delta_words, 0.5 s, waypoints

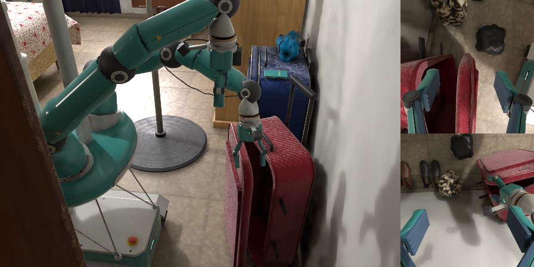R 48 460 803, 0 100 0, 14 0 99, 96. L 151 759 888, 4 94 -34, -100 0 -9, 71. Camera 1420, -1 58 81, 100 1 0

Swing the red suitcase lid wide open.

R right 0 L right 1 down 84 near 2 close 19
